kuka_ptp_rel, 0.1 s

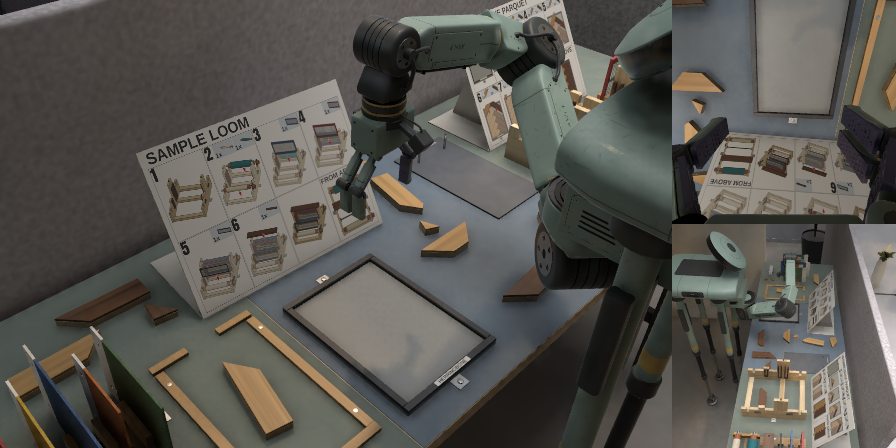R joints 40 117 -54 118 -48 104 -90, 491 164 1053, 0 0 -100, -4 100 0, 109. Torso joints 587. Base. Camera -103 809 1677, 58 -54 -62, -68 -73 0

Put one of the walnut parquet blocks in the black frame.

PTP_REL {A1 -3.34, A2 -0.05, A3 -2.90, A4 -1.86, A5 -1.91, A6 -0.89, A7 -1.49}
GRIP(69.3)
